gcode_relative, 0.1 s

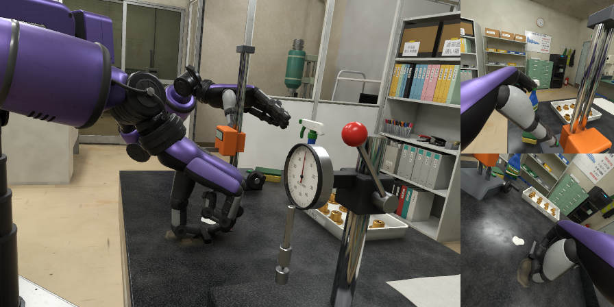R 850 -6 3, 2 3 -100, 75 66 4, 5, tips 29 57 196, 31 97 198, 11 79 110, -18 75 98, -39 73 89. L 762 478 189, 70 -35 -62, -65 -66 -37, 168, tips 26 18 216, 37 -182 218, 7 -183 219, -22 -184 213, -49 -181 180. Camera 1171 -623 360, -41 88 -23, 89 44 10

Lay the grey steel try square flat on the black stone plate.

T1 G91 G1 X0.0 Y0.0 Z0.0 A0.0 B0.0 C0.0 S18.5
T1 M100 (thumb) 1.0 1.0 0.0
T1 M100 (index) -0.1 3.6 -0.2
T1 M100 (middle) 0.0 -1.0 9.0
T1 M100 (ring) 0.0 -3.0 7.9
T1 M100 (little) 1.3 -4.0 2.8
